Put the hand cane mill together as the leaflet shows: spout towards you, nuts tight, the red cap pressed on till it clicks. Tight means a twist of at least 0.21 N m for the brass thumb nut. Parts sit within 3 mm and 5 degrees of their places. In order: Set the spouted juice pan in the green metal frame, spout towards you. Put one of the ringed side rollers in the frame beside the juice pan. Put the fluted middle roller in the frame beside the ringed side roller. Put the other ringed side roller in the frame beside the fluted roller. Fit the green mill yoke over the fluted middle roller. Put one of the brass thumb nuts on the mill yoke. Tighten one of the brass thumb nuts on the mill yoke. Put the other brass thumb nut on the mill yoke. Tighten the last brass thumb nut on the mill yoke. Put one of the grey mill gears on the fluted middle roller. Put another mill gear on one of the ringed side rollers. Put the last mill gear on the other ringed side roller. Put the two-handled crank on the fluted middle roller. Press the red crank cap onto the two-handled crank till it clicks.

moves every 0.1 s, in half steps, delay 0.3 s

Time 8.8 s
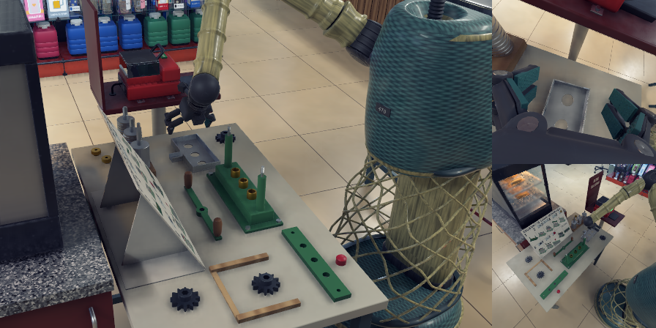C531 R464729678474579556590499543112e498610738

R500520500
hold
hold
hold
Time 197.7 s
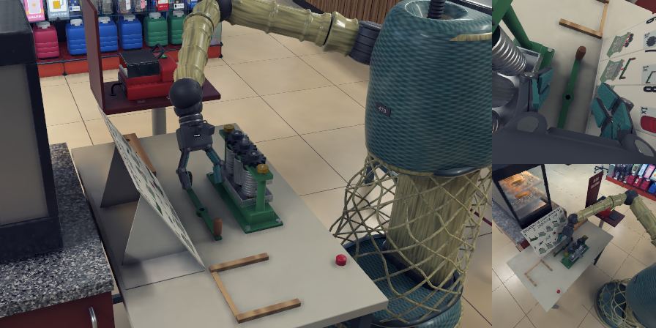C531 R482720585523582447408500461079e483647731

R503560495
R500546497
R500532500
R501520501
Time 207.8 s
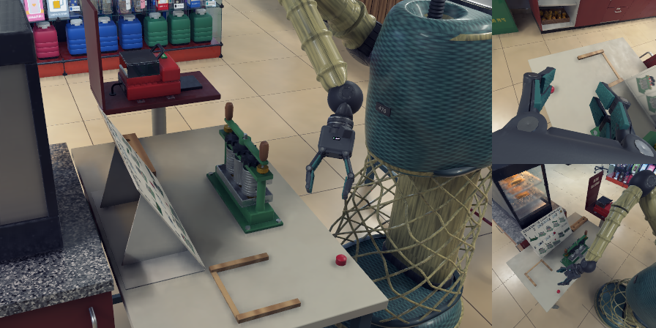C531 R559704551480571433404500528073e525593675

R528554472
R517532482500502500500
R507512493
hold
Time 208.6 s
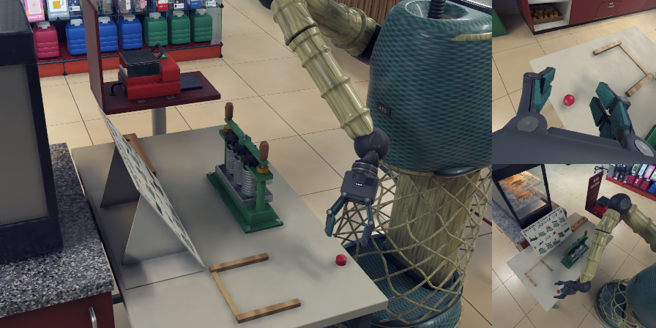C531 R571725540473569433407500538073e527612652

R492554491e491540478
R493556495e490544480
R497544500
R500526500
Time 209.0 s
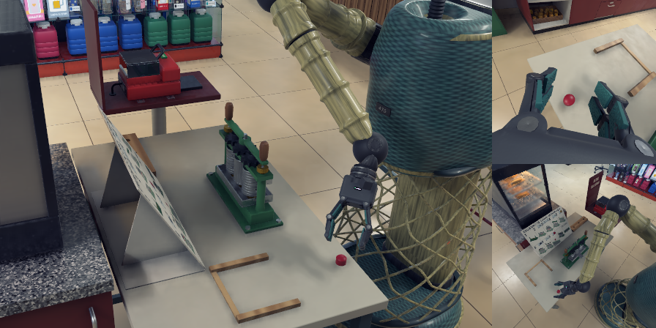C531 R570729539473569433407500538059e527615650

hold
R500502500
R500500500499500501464
hold
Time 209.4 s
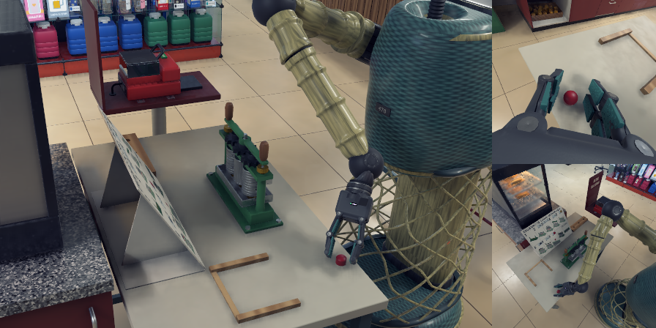C531 R569739538473569433407500538048e525622647

hold
hold
hold
hold
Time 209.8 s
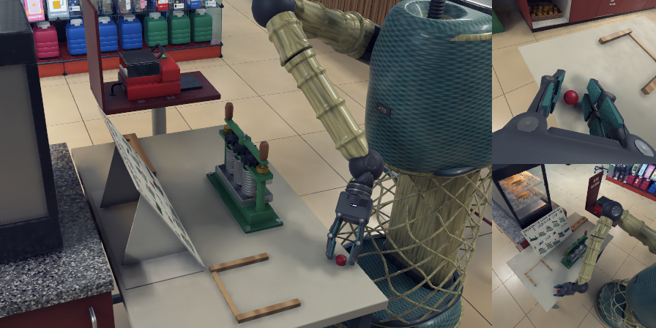C531 R569739538472569433407500538032e525623647

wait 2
R501494501
R501488501
R500482500
R499474501
R491462508
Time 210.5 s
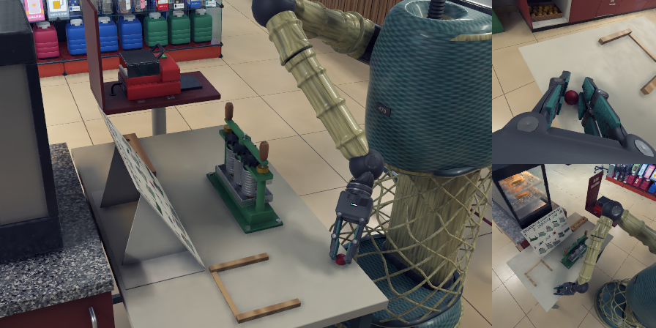C531 R569738539472569433407500538025e525622647

R482448519501502499500
R467432532501504499500e496438552
R460424542500506500500e494430565
R454418547500508500500
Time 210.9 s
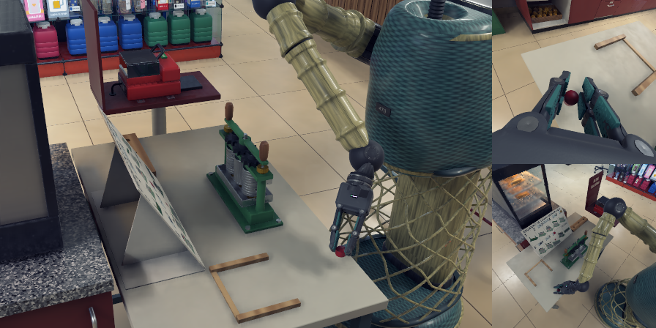C531 R568732540472569433407500538025e525618650

R453416550500510500500
R455418549501510501500
R457422544501508501500
R457424544500508500500
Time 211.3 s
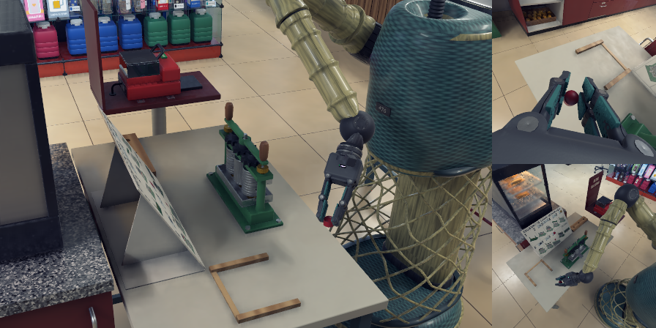C531 R559715549469569434409500542025e523604663

R452420546500508500500e510442583
R452420548501510501500e514444581
R452420548501510501500e512450586
R452422548501510499500
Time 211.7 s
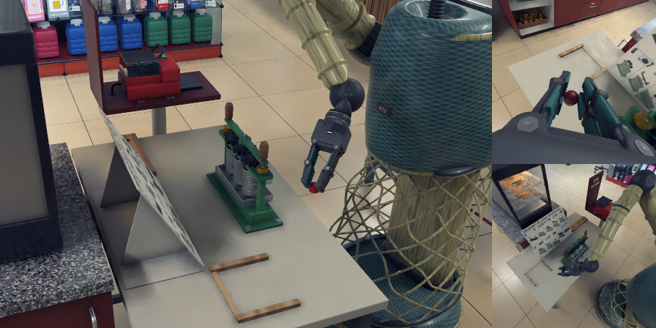C531 R549698559465569436412500548025e523592681

R452426548501510499500
R452434551501510501500
R452446551501510501500
R446462554500510500500
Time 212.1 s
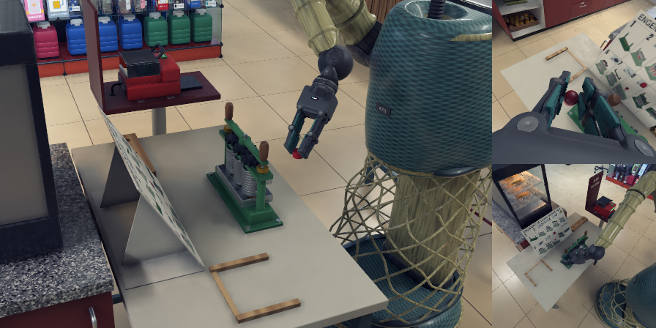C531 R539680570461569439416500554025e525581700

R442478558500510500500
R442498561501510501500
R442516561501512501500
R443532559500512500500
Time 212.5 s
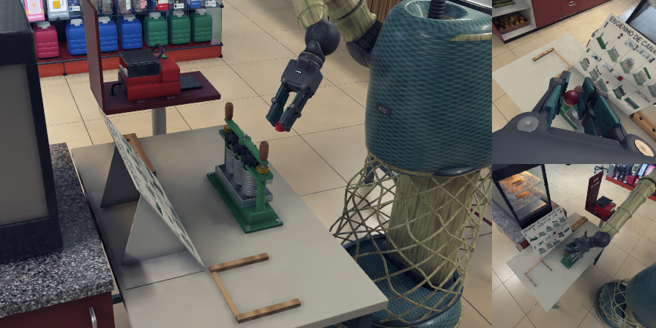C531 R528670582457569442420500559025e525577717

R445540558500510500500
R452544551
R463544539
R478536523501502501500
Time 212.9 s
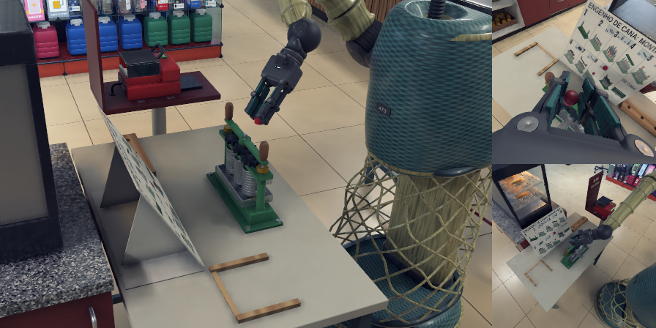C531 R515674595452569445424500566025e521579730

R491526511
R500514503
hold
R500500500
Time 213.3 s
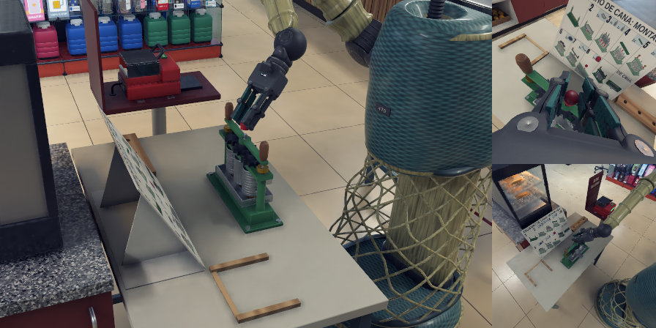C531 R508683603451569446426499567025e516585736

R500500500
hold
R503504500
R503510500
R503512500
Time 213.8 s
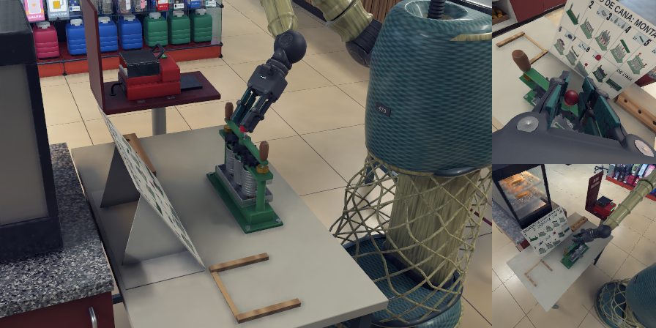C531 R508684603451569446426499567025e515586736

R501510499
R501508499
R500508500
R500508500
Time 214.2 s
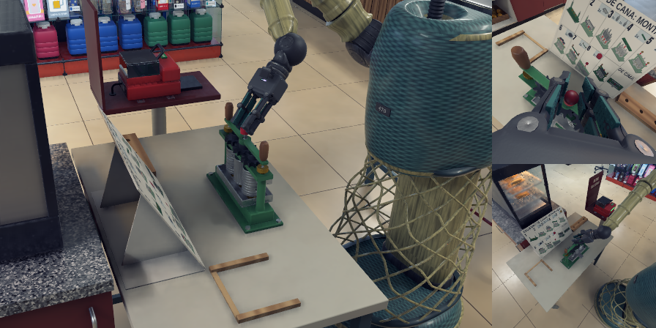C531 R509686603451569446426499567025e514587735

R500508500
R500510500
R501510499
R501510499
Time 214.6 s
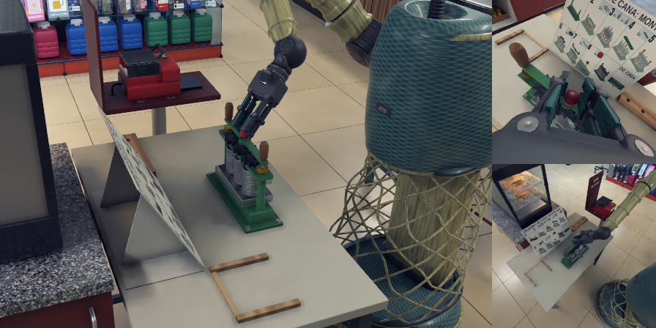C531 R509688603451569446426499567025e514588734

R500508500
R500500500
hold
hold
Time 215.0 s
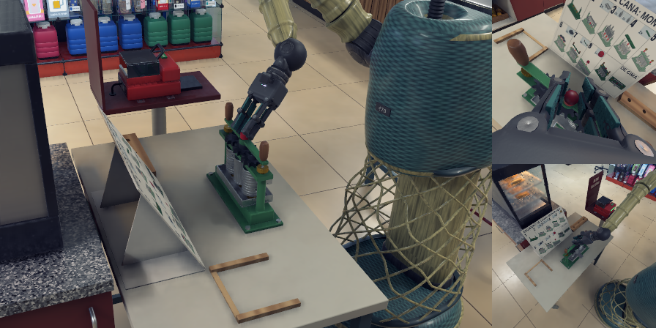C531 R509690603451568446426499567025e513589733

hold
hold
hold
R500504500
R500508500
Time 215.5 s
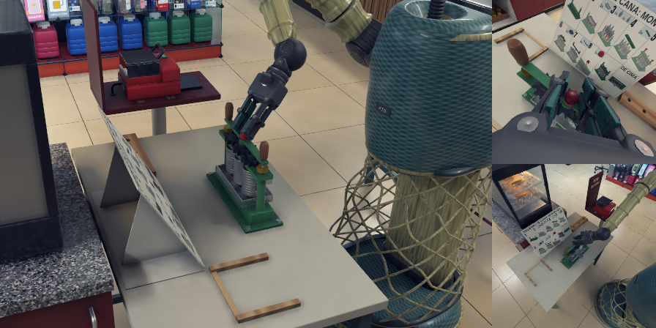C531 R509690603451569447426499567025e513589734

R500512500
R500516500
hold
hold
R499508499
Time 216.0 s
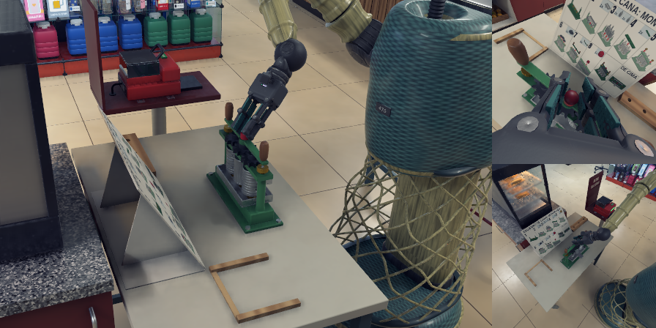C531 R509690603451568446426499567025e512589734

R499504499
R499500499
R500496500
hold
hold
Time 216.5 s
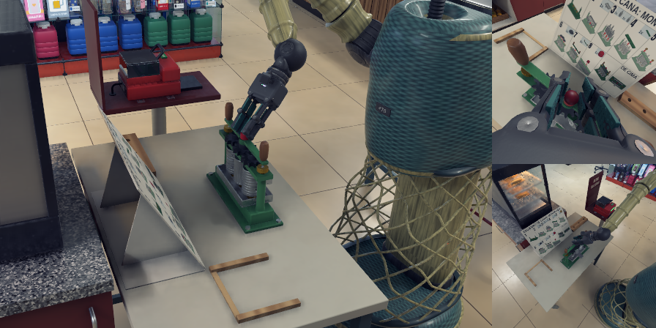C531 R509690603451569446426499567025e512589734

R500500500
hold
hold
hold
R501500499500500500519
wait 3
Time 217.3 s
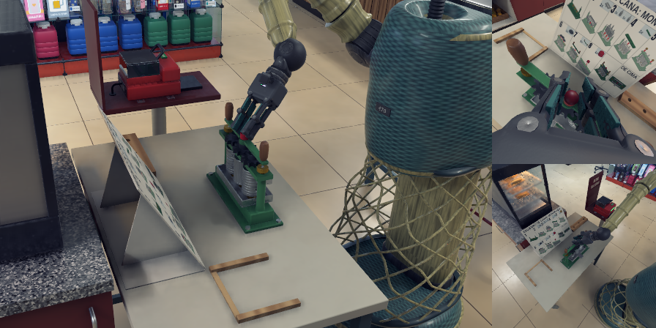C531 R509690603451569446426499567025e512589734

hold
hold
R500490500
R500480500
R501468501
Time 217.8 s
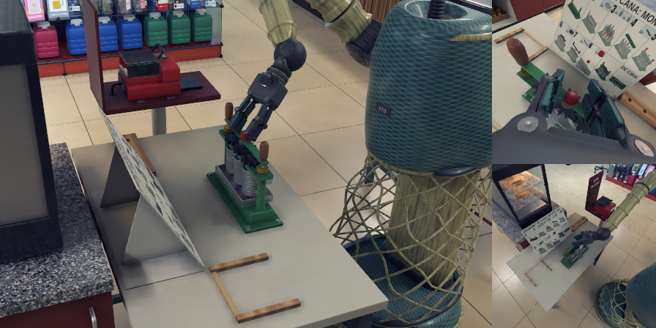C531 R509690603451569446426499567044e512589734

R505460503500500500510
R514452512
R523446525500500500524
R536440540
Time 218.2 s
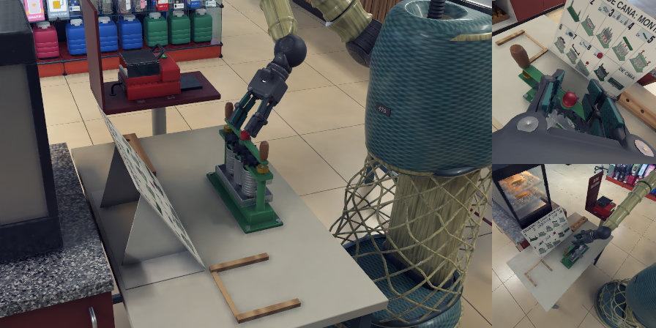C531 R509686603451569446426499567044e514587735

R547442552500500500513
R555450558
R557460564501500499509
R557466564e533492567
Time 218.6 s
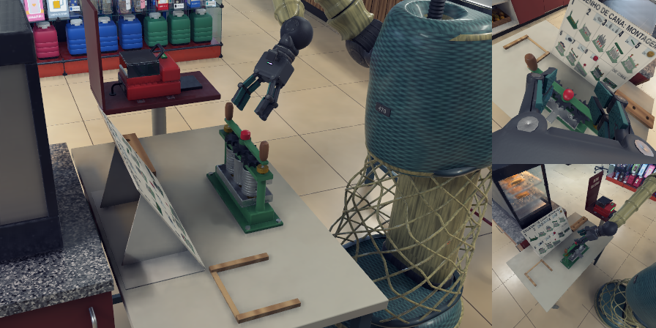C531 R513674609451568446426500567068e521581744

R556472560500500500503e505516565
R541482546e490526549
R524490530e484526530
R512496511e487518512
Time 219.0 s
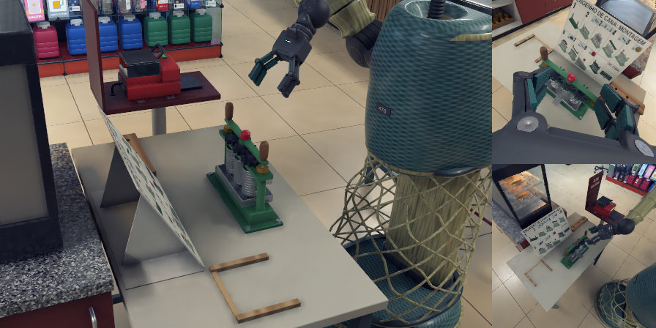C531 R526665622451568446426500567087e529578760

Re493508501
hold
R500500500
hold
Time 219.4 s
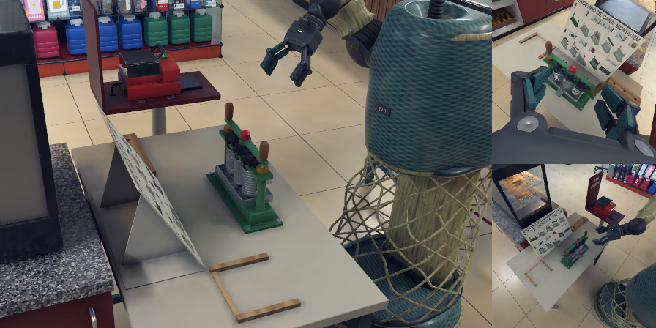C531 R532662629451568446426500567090e526582768

hold
hold
hold
hold
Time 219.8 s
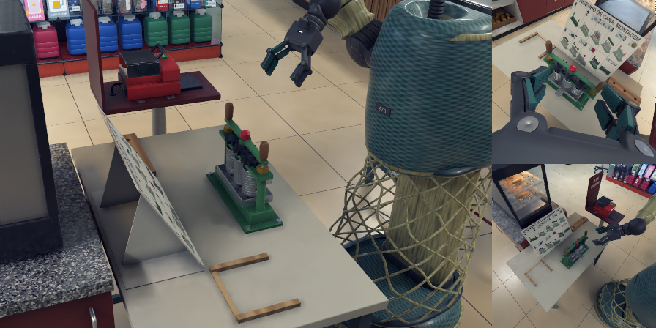C531 R532662629451568446426500567090e526583768

hold
hold
hold
hold
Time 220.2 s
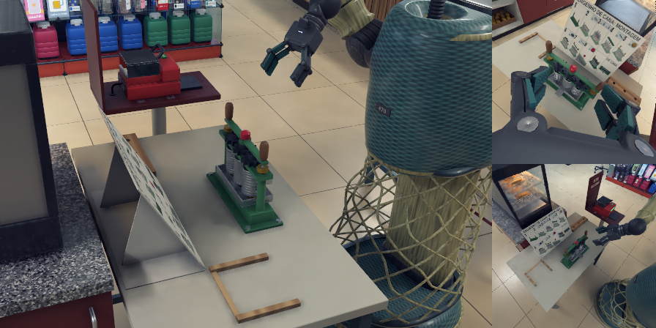C531 R532662629451568446426500567090e526583768

hold
hold
hold
hold
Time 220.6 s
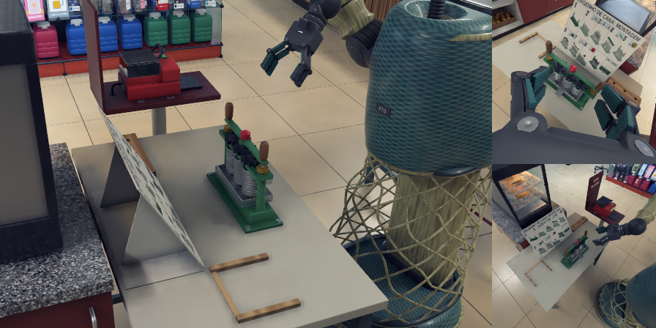C531 R532662629451568446426500567090e526583768

done
